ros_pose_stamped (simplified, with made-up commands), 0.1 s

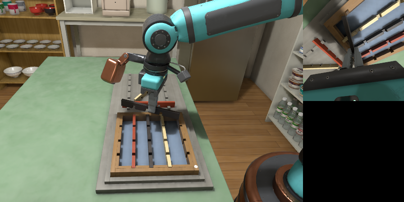R 692 216 883, 4 -1 -100, 1 100 -1, 7. Camera 544 765 1264, 23 -81 -53, -96 -29 4
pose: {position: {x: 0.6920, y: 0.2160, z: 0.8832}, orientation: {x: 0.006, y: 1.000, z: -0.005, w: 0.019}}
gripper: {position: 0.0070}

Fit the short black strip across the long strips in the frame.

pose: {position: {x: 0.6780, y: 0.2489, z: 0.8747}, orientation: {x: -0.160, y: 0.987, z: 0.002, w: 0.019}}
gripper: {position: 0.0000}
